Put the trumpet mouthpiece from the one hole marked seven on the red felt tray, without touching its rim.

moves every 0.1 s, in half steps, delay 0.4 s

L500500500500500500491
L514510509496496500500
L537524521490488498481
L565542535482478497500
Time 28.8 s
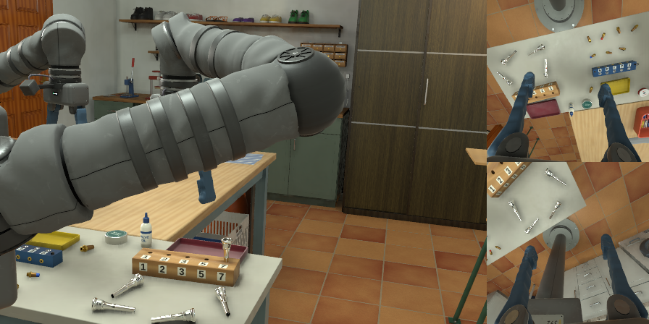C512 R475564472500600500580500440124e520512403 L410564522500600500420500560124e343529561

L584556545476472497481
L596564550474468495500
L600566552472464495491
L598564550472464495500e542572500
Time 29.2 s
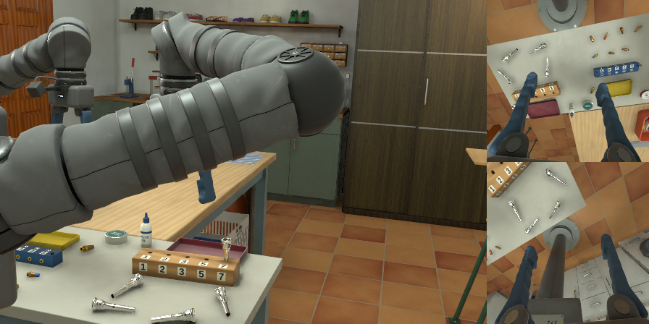C512 R475564472500600500580500440124e520512403 L414567524501600497418502557105e343530562

L596562548472464495491
L592562546472464493500
L588560543472462493491
L585556539472462493500
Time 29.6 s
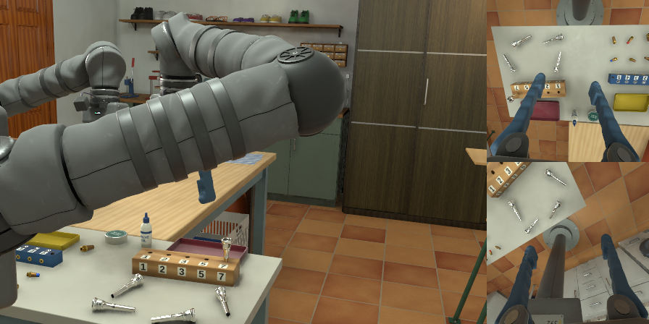C512 R475564472500600500580500440124e520512403 L430577532504598481409511539087e349540563

L583554535472462493491
L581552533472462493500
L577550531472462493490
L573546529472462495500e535560479
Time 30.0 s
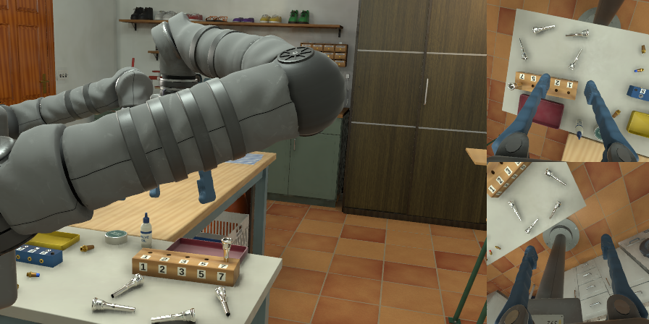C512 R475564472500600500580500440124e520512403 L445587540512593466403518516069e357551562

L569544525472462495491
L565544521472464495500
L561542518472464493500
L557538516472462493500
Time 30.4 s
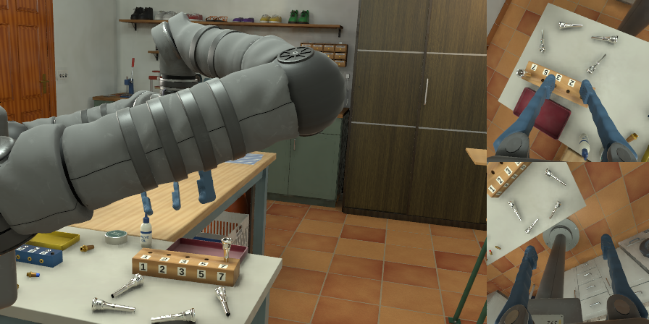C512 R475564472500600500580500440124e520512403 L459596545523586454403522491050e364561559

L553536514470462493500
L552534512470462493500
L548534510470462495500
L544532506472462495500
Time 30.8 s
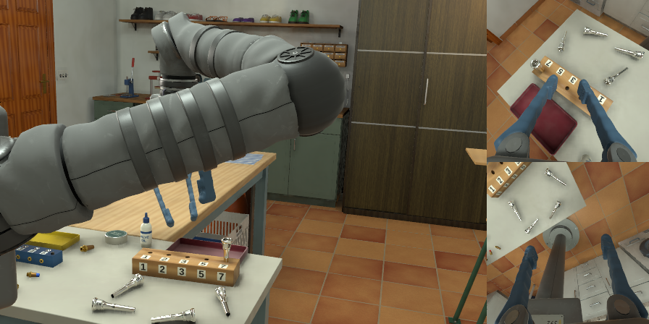C512 R475564472500600500580500440124e520512403 L470604549536577446408520467041e370570556

L538530501472464495500
L534526497472464495500
L532524497470464495500
L526520497474466495500
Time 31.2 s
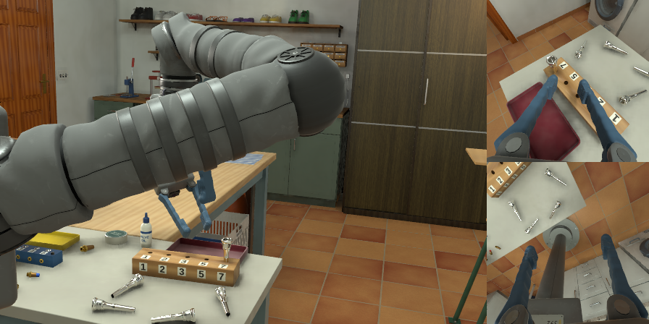C512 R475564472500600500580500440124e520512403 L478610551550565443418515445041e372579551

L520516495478472495500
L512512496486480495500
hold
hold
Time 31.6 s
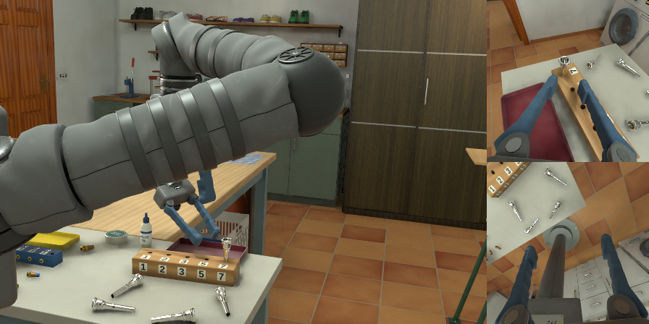C512 R475564472500600500580500440124e520512403 L484614551563554445432505427041e371588547

hold
L502500498e504506494
L512510490
L525520481
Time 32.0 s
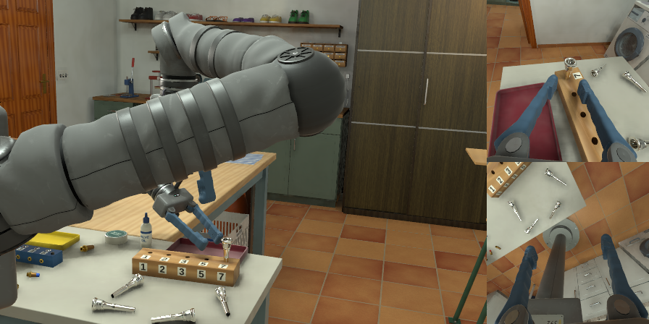C512 R475564472500600500580500440124e520512403 L487616550570549448441500420041e369595543

L537524471
L543522468
L541514472500498500500
L533510477
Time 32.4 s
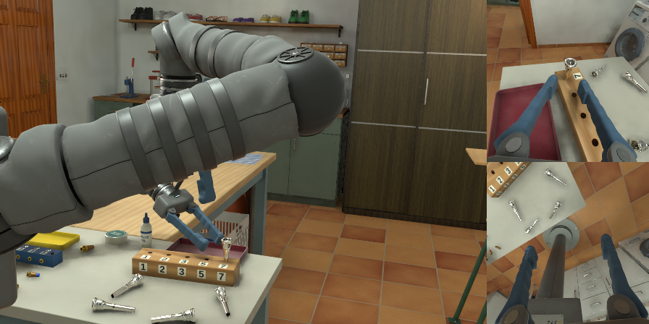C512 R475564472500600500580500440124e520512403 L487617549571548448441500419041e369596542

L521506485
hold
L504500496
hold
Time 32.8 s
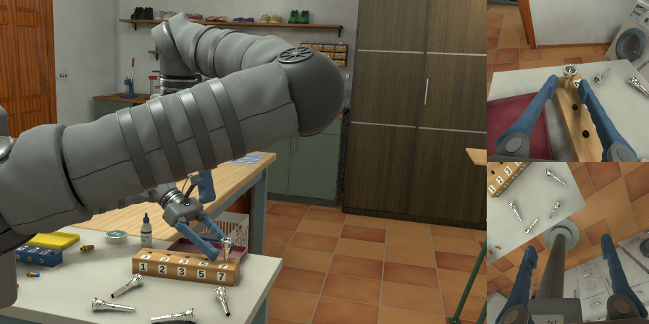C512 R475564472500600500580500440124e520512403 L494620544571548448441500419041e374597539

hold
L502500500500500500460
hold
hold
hold
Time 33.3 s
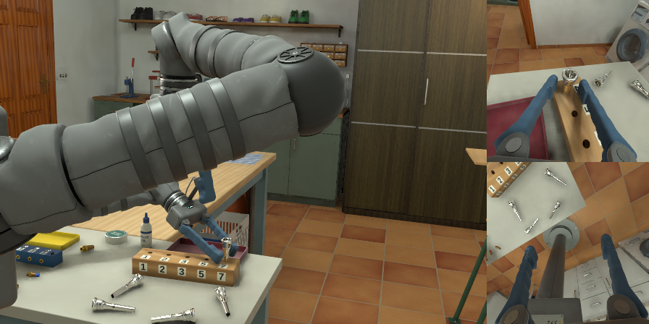C512 R475564472500600500580500440124e520512403 L496621543571548449441500419041e376598538

hold
hold
hold
hold
L498488500
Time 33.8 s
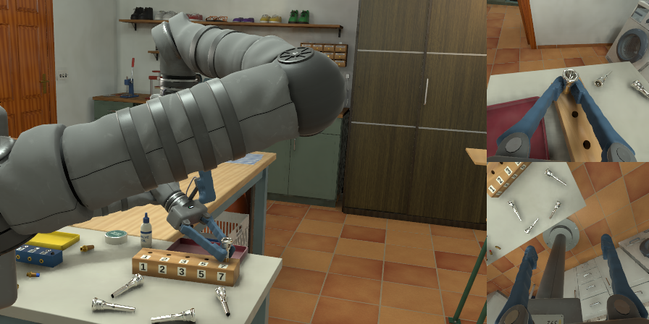C512 R475564472500600500580500440124e520512403 L497621543571548449441500419012e376598538

L498472500
L500450500
L500440502500500502500
L496450506506502508500
L491470514513504517500
L487486522523506525500
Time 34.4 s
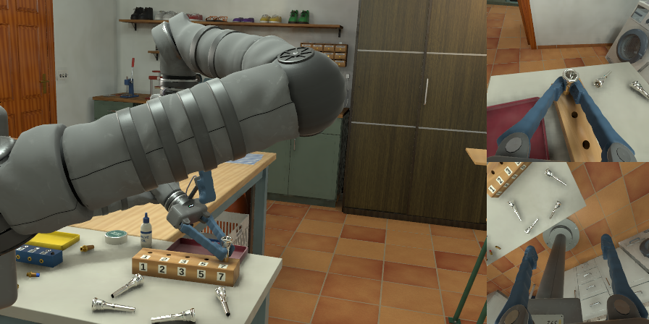C512 R475564472500600500580500440124e520512403 L497619543571548449441500419011e376597539

L483492527527506531500e523436531
L479496535531506533500
L476498541531506535500
L474504545533508535500
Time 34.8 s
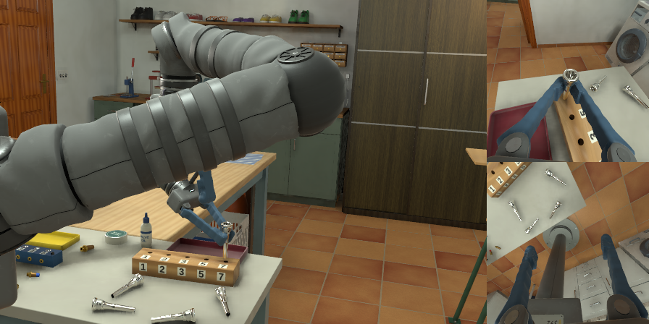C512 R475564472500600500580500440124e520512403 L496611543569553450441500419011e376592542

L472506547533508535500
L470508549533506535500
L470510549531506535500
L472514549531506535500
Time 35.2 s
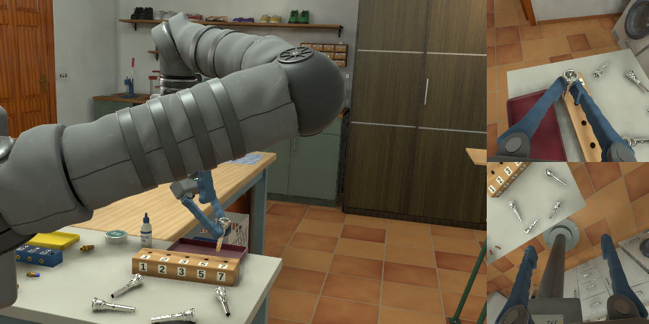C512 R475564472500600500580500440124e520512403 L493610549555572458438503422011e380581547

L472518549531506535500
L472520549533506533500
L472522547533506533500
L474524543533506535500
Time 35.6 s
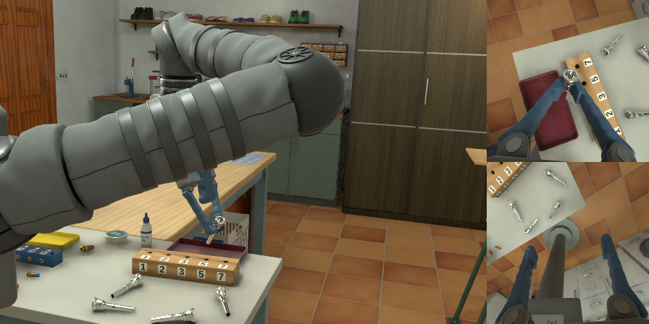C512 R475564472500600500580500440124e520512403 L488612557537588471434504425011e385569551

L474526541533506535500
L477528537533506535500
L479530533531508533500
L483532527531508535500
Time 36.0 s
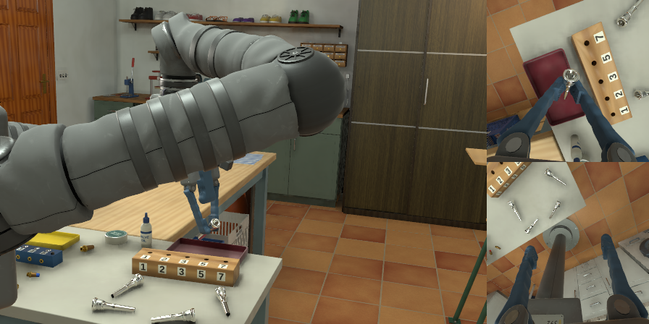C512 R475564472500600500580500440124e520512403 L483615565518598488430504428011e392559550

L487532522531506533500e564484452
L491528516529506529500e560486452
L496520512523504523500
L498512504513502515500
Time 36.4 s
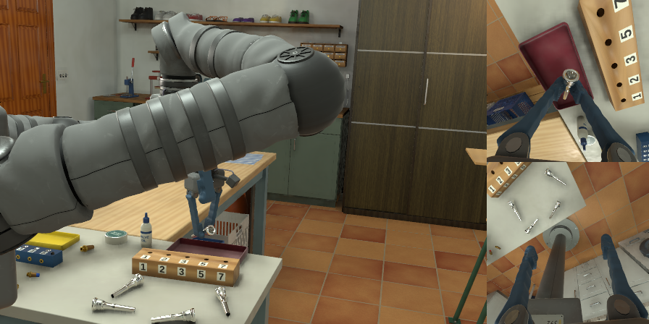C512 R475564472500600500580500440124e520512403 L479620572497600506427502432011e400554546

hold
hold
L500500500
hold
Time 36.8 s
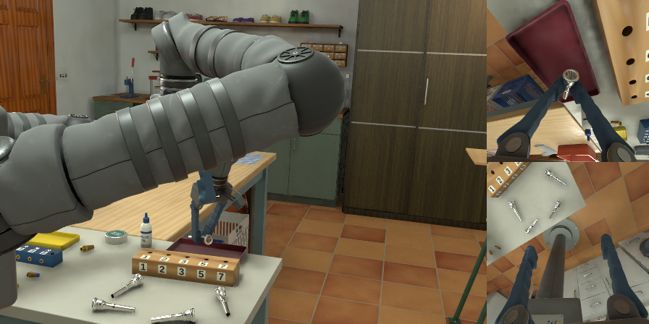C512 R475564472500600500580500440124e520512403 L477626575480595523424500435011e410552538

L500504500
L500518500
L500532500500502498500
L500536498
L500530500
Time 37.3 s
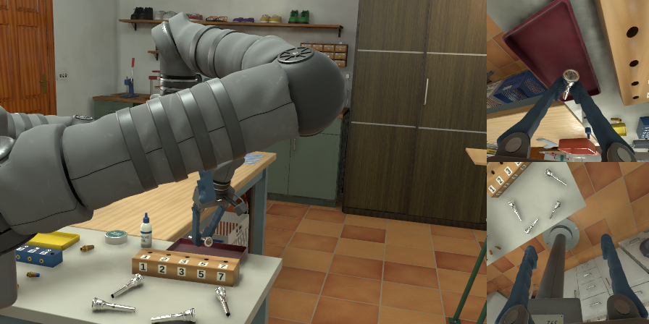C512 R475564472500600500580500440124e520512403 L477626576477594526424499435011e413552536

L500518500
L500510500
hold
hold
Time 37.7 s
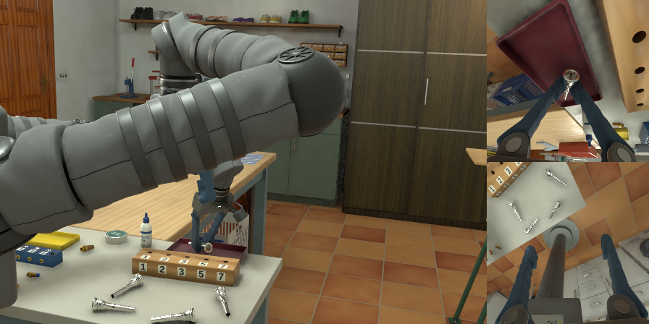C512 R475564472500600500580500440124e520512403 L477631575478594526424500435011e413555535

hold
L500500500500500500515
hold
hold
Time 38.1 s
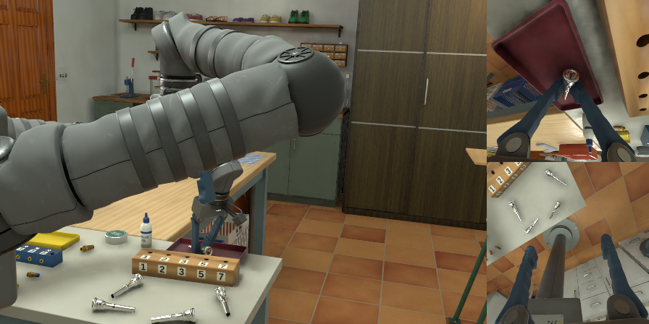C512 R475564472500600500580500440124e520512403 L477633575478594526424500435011e413556535

L500500500
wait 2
L500496500500500500514
L500480500
L500454500
L500416500
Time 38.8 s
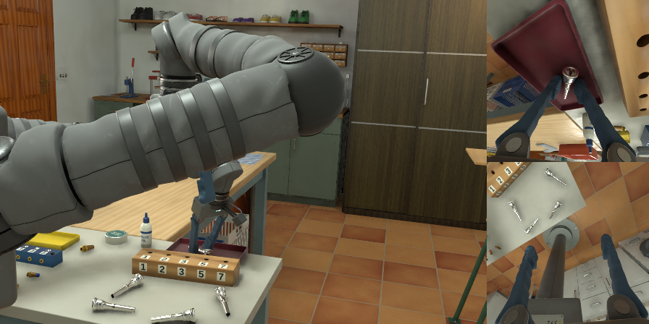C512 R475564472500600500580500440124e520512403 L477633575478594526424500435026e413556535

L500388500
L500376500
L500388500
L500424500
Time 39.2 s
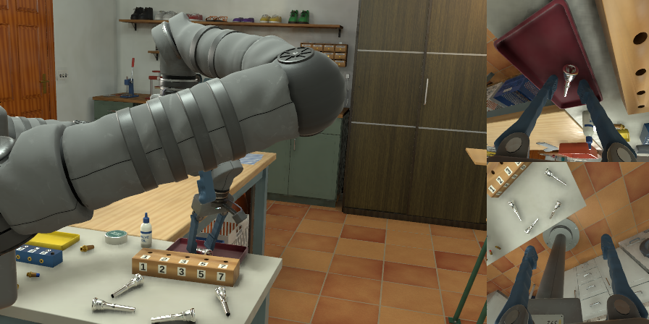C512 R475564472500600500580500440124e520512403 L477630575478594526424500435040e412554536

L500462500
hold
hold
hold
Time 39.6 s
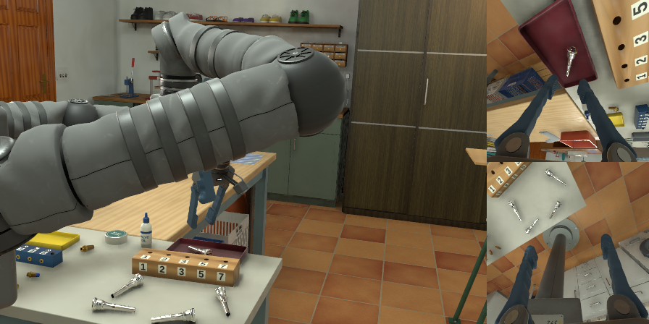C512 R475564472500600500580500440124e520512403 L477611576479594526424501436040e410542539

hold
hold
hold
hold
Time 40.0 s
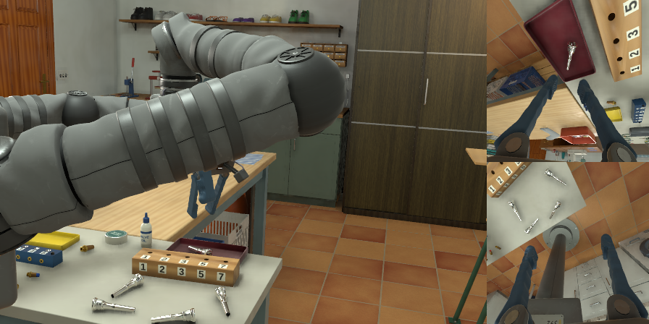C512 R475564472500600500580500440124e520512403 L477606576479594526424500435040e410539539

hold
hold
hold
hold
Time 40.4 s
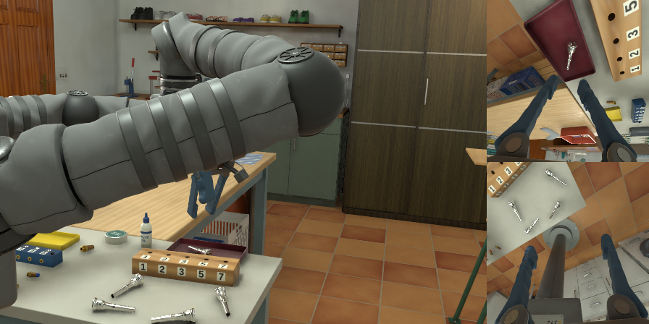C512 R475564472500600500580500440124e520512403 L477606576478594526424500435040e410539539

hold
hold
hold
hold
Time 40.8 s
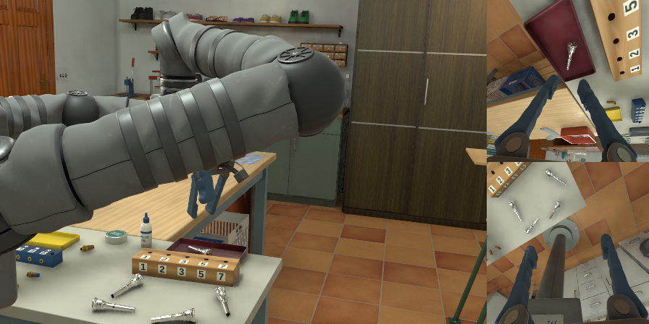C512 R475564472500600500580500440124e520512403 L477606576478594526424500435040e410539539

done
